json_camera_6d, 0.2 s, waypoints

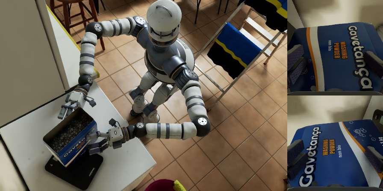R -326 126 978, -22 85 -48, -4 49 87, 117. L -233 203 948, -94 22 -26, 10 -55 -83, 118. Camera 1982, 14 -47 -87
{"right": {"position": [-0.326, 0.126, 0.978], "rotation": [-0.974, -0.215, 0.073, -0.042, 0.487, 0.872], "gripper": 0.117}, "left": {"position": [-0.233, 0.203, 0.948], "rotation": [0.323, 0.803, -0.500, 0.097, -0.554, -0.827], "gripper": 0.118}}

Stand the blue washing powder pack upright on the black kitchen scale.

{"right": {"position": [-0.302, 0.167, 0.961], "rotation": [-0.982, -0.175, 0.076, -0.023, 0.505, 0.863], "gripper": 0.114}, "left": {"position": [-0.227, 0.228, 0.936], "rotation": [0.330, 0.815, -0.476, 0.122, -0.537, -0.834], "gripper": 0.114}}
